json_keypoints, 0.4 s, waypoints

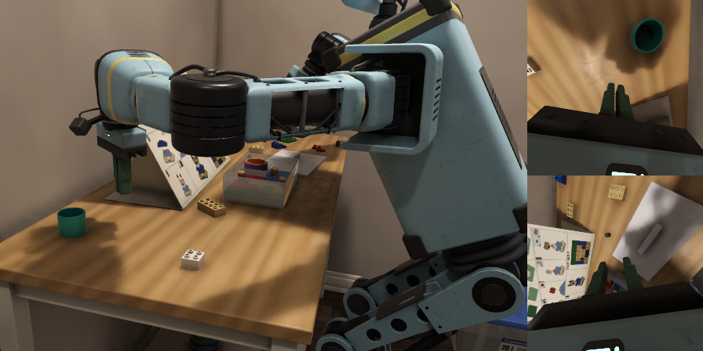R 424 -172 178, 43 12 -90, -60 -70 -38, 29. L 504 424 89, 0 -1 -100, 94 -33 0, 5. Base. Camera -88 1013 395, 42 -85 -32, -89 -46 7
{"right": {"points": [372.2, -186.9, 285.1, 438.3, -155.4, 187.0, 409.1, -189.4, 168.4]}, "left": {"points": [504.1, 425.6, 209.3, 515.8, 420.4, 89.3, 492.3, 428.6, 89.2]}, "base": [0.0, 0.0, 0.000]}

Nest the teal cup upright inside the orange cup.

{"right": {"points": [372.3, -186.9, 285.0, 438.4, -155.4, 186.8, 409.2, -189.4, 168.2]}, "left": {"points": [559.8, 490.7, 199.8, 573.6, 486.2, 79.9, 547.5, 494.5, 79.7]}}
